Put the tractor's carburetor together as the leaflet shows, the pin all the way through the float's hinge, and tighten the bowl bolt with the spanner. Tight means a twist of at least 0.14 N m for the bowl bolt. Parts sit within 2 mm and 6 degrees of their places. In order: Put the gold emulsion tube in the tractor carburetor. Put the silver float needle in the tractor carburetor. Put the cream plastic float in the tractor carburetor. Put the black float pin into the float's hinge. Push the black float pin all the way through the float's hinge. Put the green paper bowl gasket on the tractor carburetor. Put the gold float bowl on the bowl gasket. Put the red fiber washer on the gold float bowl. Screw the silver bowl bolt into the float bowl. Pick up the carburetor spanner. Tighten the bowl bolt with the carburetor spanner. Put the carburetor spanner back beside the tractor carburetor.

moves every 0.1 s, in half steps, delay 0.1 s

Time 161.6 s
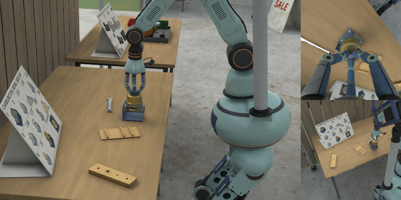C522 R491677712501600500501500400009t500487647i511506647m489506646e550550707

R500502500500604500500
R500502500499606501500
R501502499501606501500
R501502499501604501500
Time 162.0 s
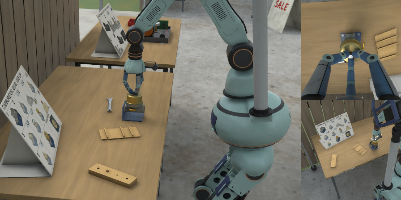C522 R491677712500600500430500429009t500487647i511506647m489506646e550550707

R500502500500602500500
R500502500499604501500m504495498
R500502500500604500500
R500502500500604500500
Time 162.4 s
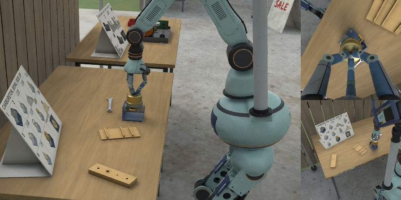C522 R491677712500600500400500499009t500488647i511506647m489507647e550550707

R500502500501604501500
R500502500501604501500
R500502500500604500500
R500502500500604500500
